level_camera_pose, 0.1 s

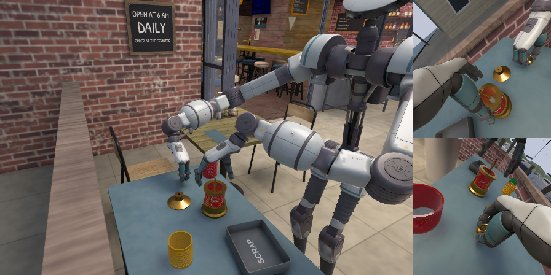R -105 651 1001, 0 100 -2, 34 -2 -94, 18, tips 22 38 153, 34 75 154, 9 76 154. L 44 536 814, 0 100 0, 96 0 27, 112, tips 22 8 154, 34 -124 155, 9 -124 155. Camera 694, 1 41 91, 100 -2 0
R474663500500600498534498406018t500500500i500500500m500500500 L511634453500600500596500527112t500500500i500500500m500500500

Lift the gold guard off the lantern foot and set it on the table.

R474663500500600498534498406003t501514496i499494498m500493497 L511635453500600500596500527112t500501500m500501500
